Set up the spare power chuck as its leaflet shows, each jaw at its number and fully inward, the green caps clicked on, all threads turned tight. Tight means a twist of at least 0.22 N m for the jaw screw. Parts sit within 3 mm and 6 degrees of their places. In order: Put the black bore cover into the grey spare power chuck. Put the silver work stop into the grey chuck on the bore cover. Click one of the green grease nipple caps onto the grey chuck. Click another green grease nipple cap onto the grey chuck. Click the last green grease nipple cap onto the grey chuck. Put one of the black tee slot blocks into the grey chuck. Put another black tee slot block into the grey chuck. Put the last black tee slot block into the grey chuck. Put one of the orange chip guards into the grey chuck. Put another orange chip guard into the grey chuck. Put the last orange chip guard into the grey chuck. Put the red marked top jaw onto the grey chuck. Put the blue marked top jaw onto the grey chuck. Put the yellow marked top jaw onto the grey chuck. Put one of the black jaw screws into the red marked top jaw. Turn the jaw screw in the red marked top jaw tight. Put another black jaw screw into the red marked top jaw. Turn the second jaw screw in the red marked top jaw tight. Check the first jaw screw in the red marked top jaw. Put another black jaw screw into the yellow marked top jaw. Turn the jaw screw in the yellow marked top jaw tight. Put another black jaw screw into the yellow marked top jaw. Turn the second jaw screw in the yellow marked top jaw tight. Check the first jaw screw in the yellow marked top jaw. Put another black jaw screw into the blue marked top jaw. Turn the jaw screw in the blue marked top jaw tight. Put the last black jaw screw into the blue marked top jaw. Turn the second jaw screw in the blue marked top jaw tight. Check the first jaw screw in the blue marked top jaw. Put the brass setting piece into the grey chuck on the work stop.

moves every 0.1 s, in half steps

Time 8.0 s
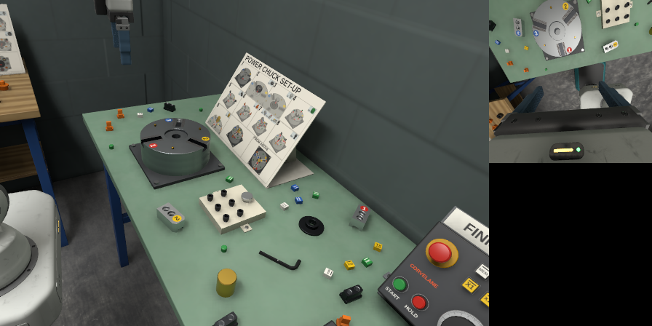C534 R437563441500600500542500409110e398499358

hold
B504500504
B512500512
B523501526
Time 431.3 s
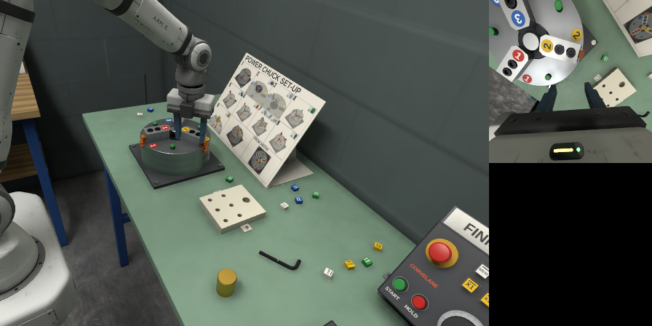C534 R478616438500600501598500481055e425508382

R539514396498552499500
R537512394498554499500
R537512394500556500500
R539514396500554500500
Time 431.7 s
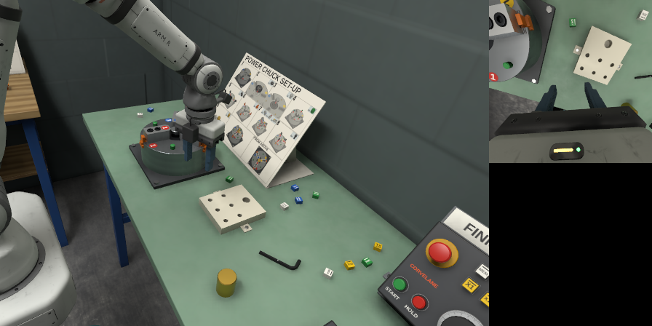C534 R486619415500600501582500443055e426505372

R537514394497554500500
R538514393497554500500
R538514393500552500500
R538514393500550500500
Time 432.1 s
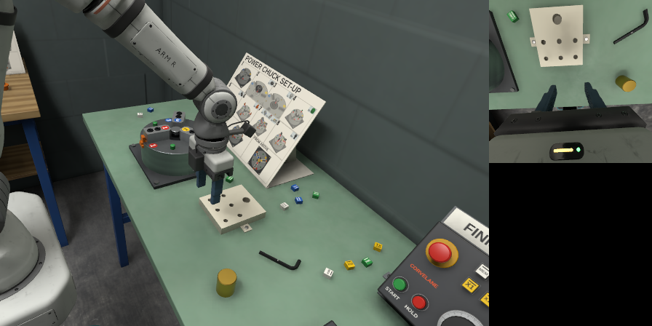C534 R494622392500600501553501415055e428505364

R537512394498548499500
R537514394498546499500
R540514394498542499500
R540514394497538500500
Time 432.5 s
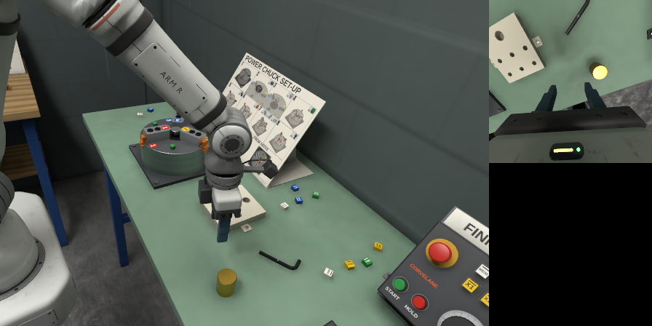C534 R502625369500600500521500402055e432505358

R536518402497532500500
R531524412498528499500
R520532445500518500500
R509538479500508500500
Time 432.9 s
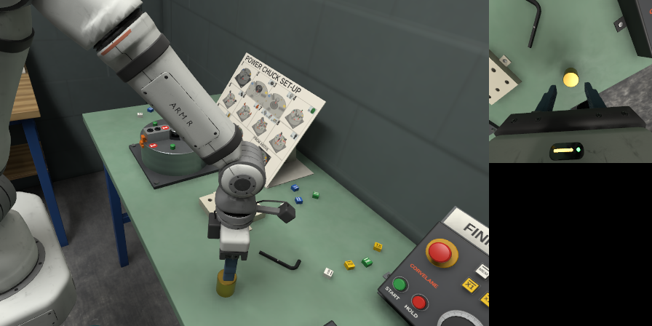C534 R508631353500600501504501400055e440508352

R502526497
R500508500498500499500
R500500500
hold
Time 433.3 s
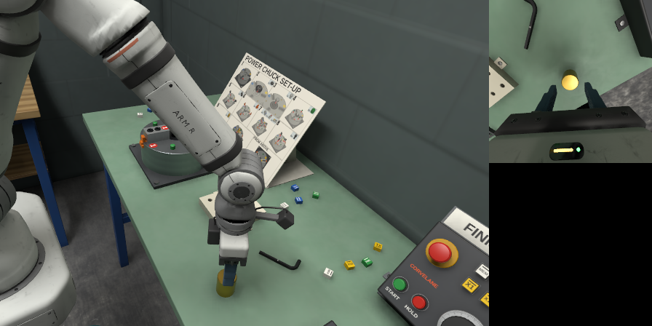C534 R508633353500600500503500400055e442509352

hold
hold
hold
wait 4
R500518500
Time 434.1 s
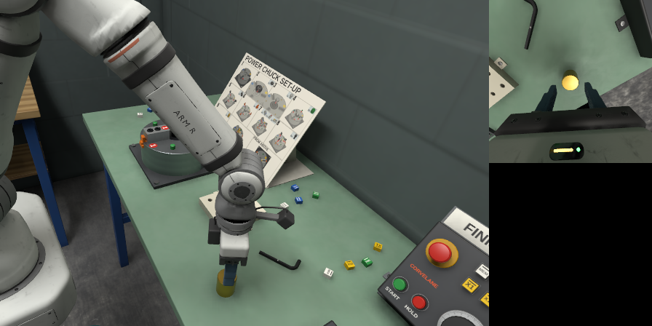C534 R508634354500600500503500400055e442509352

R500534500
R502540501
R500536500
R500532500
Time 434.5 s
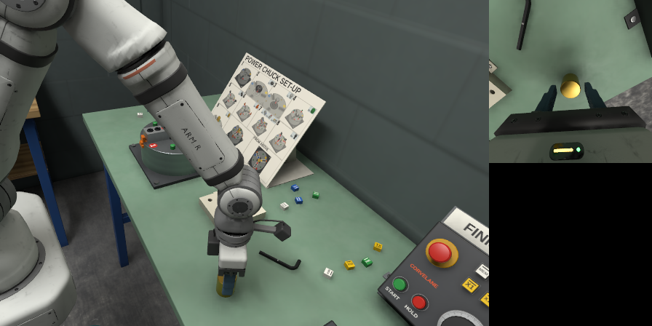C534 R508642354500600500503500400055e447512352

R500528500
R500518500
hold
hold
hold
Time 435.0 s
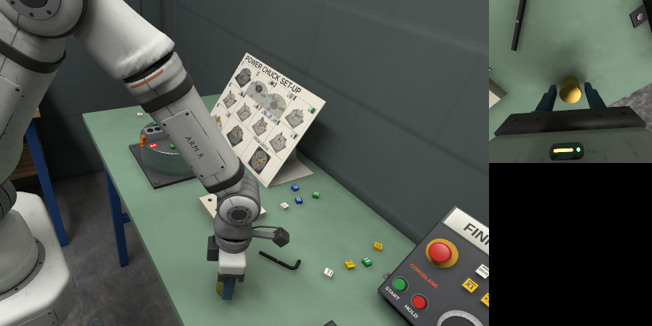C534 R508645354500600500503500400055e450514352

R500500500500500500460
R499500502500500500460
R499500502500500500460
R500498500
R498498499500500500460
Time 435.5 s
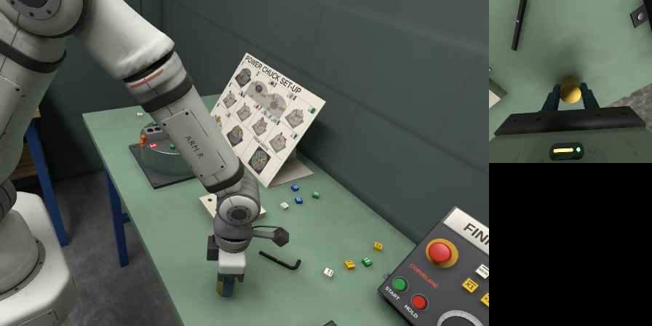C534 R508645354500600500503500400039e450514352

R500500500500500500461
hold
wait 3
R499472502
R497442508
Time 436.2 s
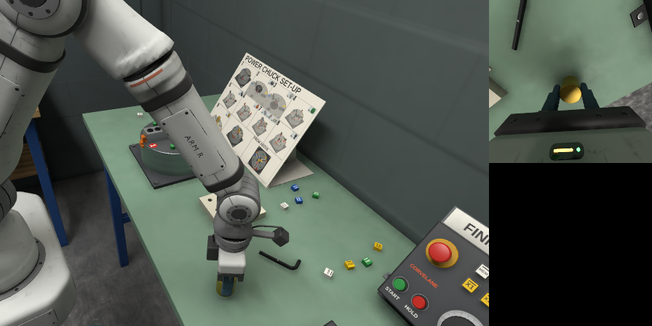C534 R508644354500600500503500400039e449513352

R488420529
R477416556
R469434582
R461456599
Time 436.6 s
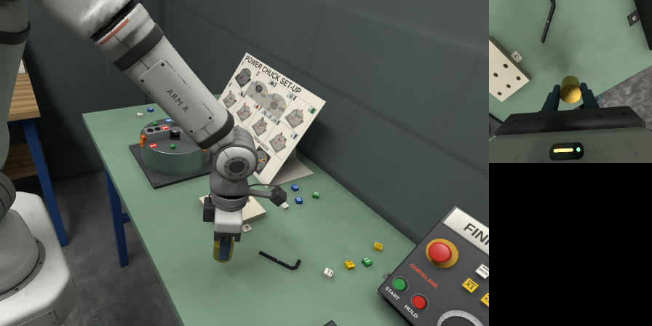C534 R503628365500600499503499400039e435506356

R457470606
R458472609
R458474609
R458474609
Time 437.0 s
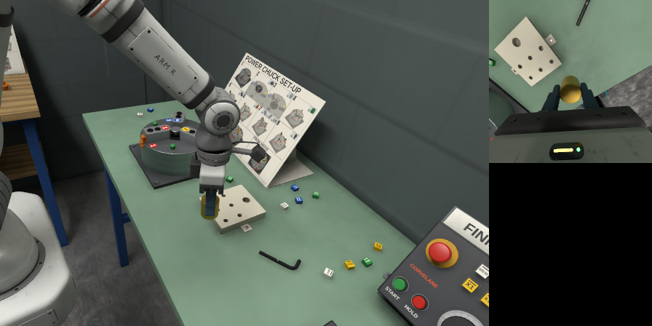C534 R494622388500600499503499400039e428504362

R458472609502498501500
R458472609
R456472608
R458472609
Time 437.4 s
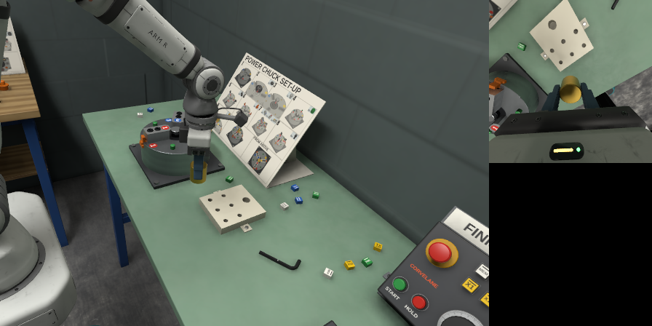C534 R485617411500600499504499400039e423504368

R458474609
R458474609
R458474609
R456472608
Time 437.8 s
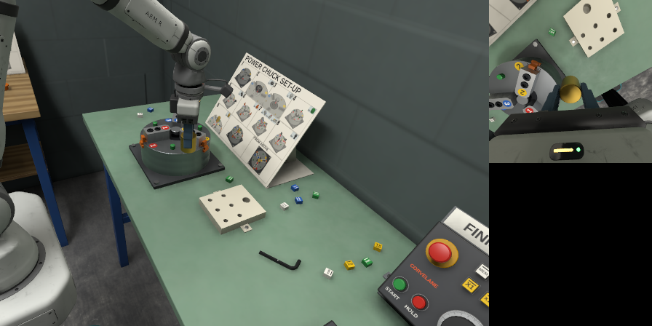C534 R476611435500600499504499400039e422505376

R456472608
R458474609
R460478606502498501500
R464486594
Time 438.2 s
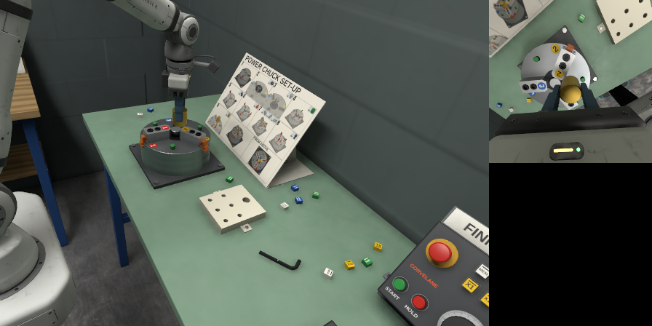C534 R467606458500600499505499400039e421509387

R476510560
R489530527
R498524506
R500506500
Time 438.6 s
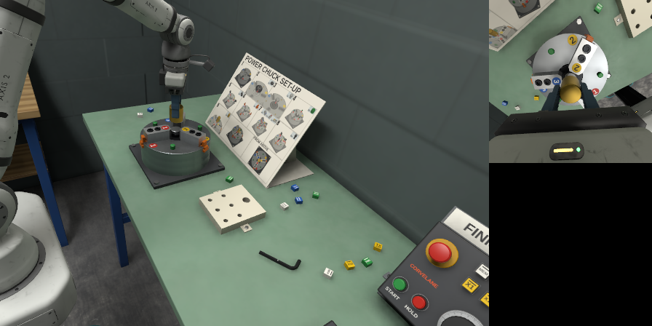C534 R464610466500600500505500400039e422512393

hold
hold
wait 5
R500498500
R497502500
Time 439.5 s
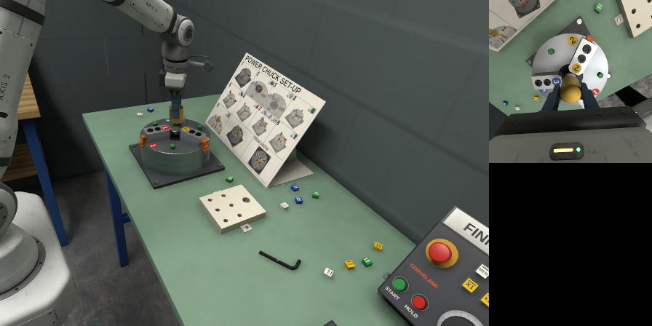C534 R464611466500600500505500400039e422512393

R497506500
R498508499
R500508500
R500506500
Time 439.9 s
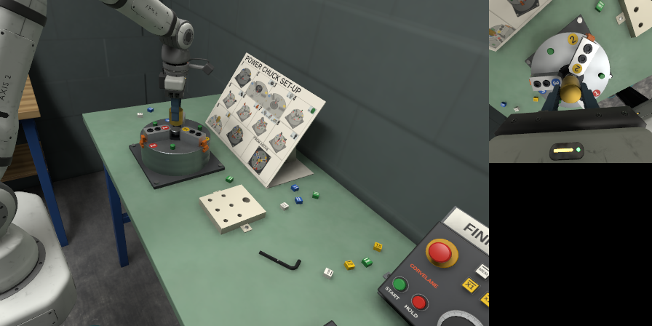C534 R464613466500600500505500400039e423513394

R498506499
R500506497
R500506497
R500506500
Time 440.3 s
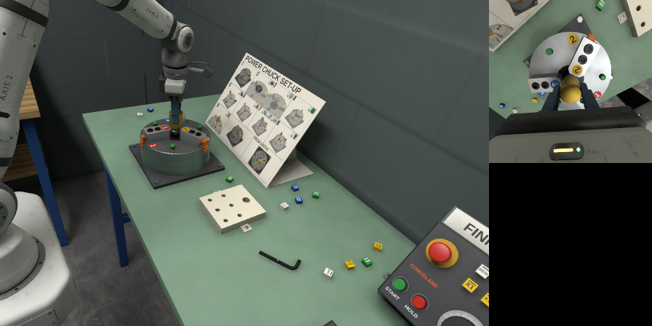C534 R464615466500600500505500400039e423513395

R500506500
R500508500
R500508500
R498506499
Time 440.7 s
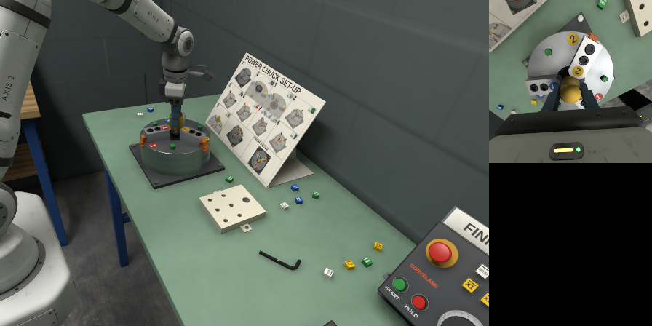C534 R464617466500600500505500400039e424514396

R498504499
hold
R500496500500500500500
hold
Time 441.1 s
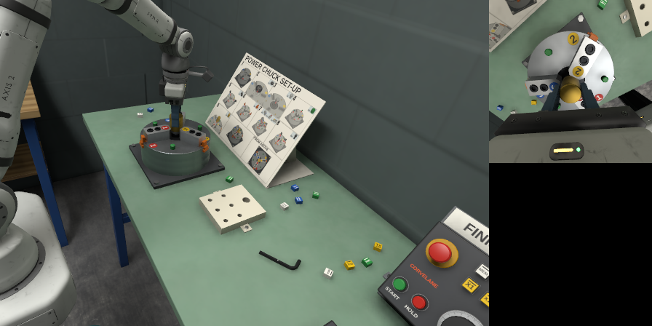C534 R464618466500600500505500400039e424514396

hold
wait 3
R498500499500500500512
hold
hold
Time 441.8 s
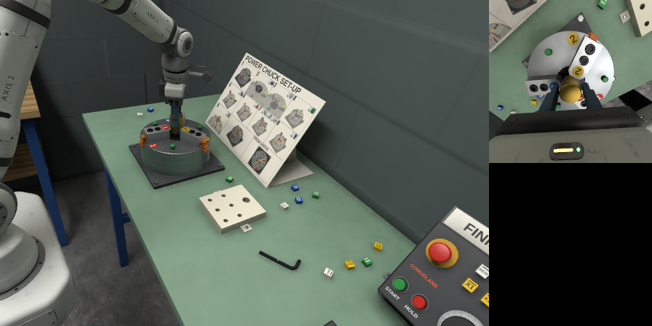C534 R464618466500600500505500400050e424514396

hold
hold
hold
R500474500
R498448496500500500519
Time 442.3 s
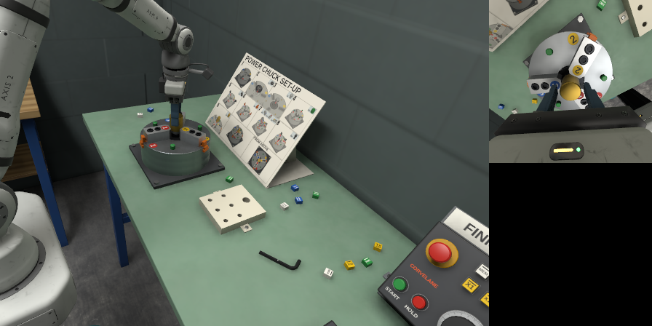C534 R464614466500600500505500400051e423513395

R489426481
R478418463
R469420445
R462426432
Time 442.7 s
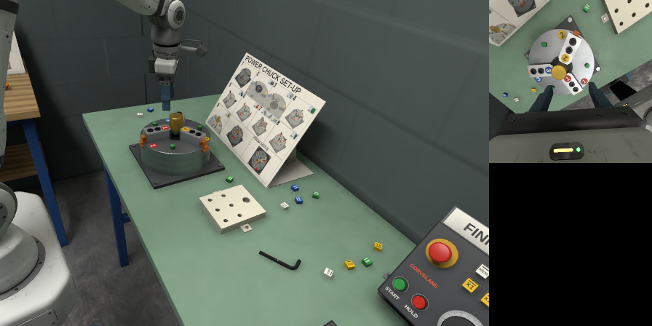C534 R459597457500600500505500400070e417507384

R458428427
R460428428
R461432429
R463440433
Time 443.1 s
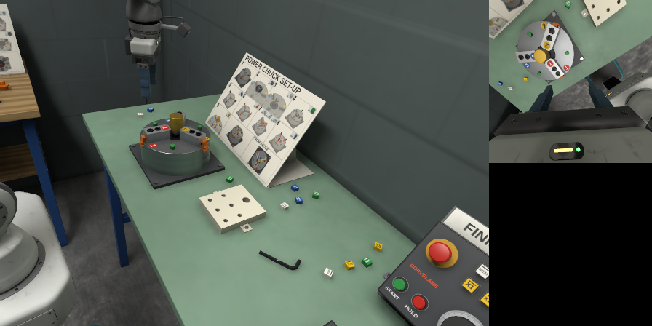C534 R450582441500600500505500400070e406501365

R471466449
R482492468
R493504487
hold
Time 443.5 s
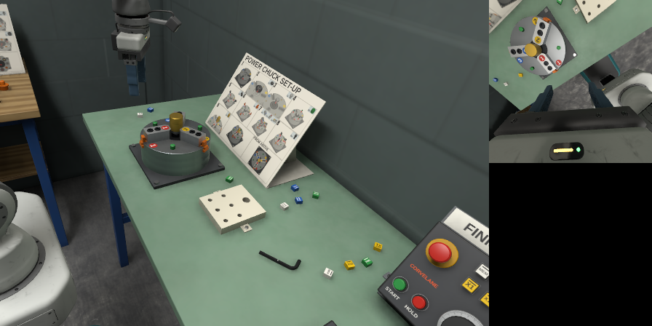C534 R447580435500600500505500400070e402499357

hold
hold
hold
hold
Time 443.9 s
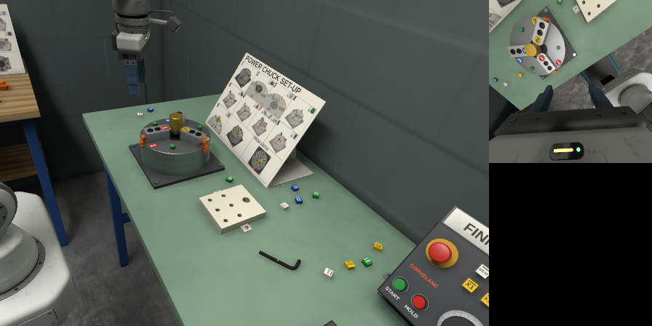C534 R447580435500600500505500400070e402499357

hold
hold
hold
hold
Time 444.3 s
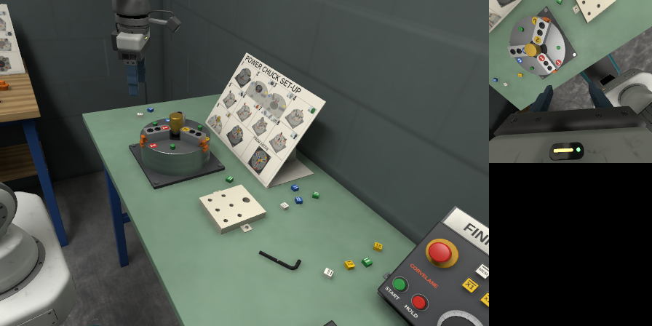C534 R447580436500600500505500400070e402499357

done
